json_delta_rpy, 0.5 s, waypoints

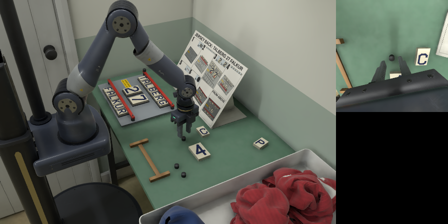R 450 -175 43, 0 1 -100, 97 24 0, 36. Base. Camera -65 -1043 925, 36 71 -61, 89 -45 0

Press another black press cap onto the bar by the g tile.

{"arm": {"position": {"x": -0.5, "y": 1.2, "z": -26.4}, "rotation": {"roll": 0.2, "pitch": -0.4, "yaw": 0.4}, "grip": 0.08}, "base": {"forward": 0.0, "left": 0.1, "turn_left": 0.0}}
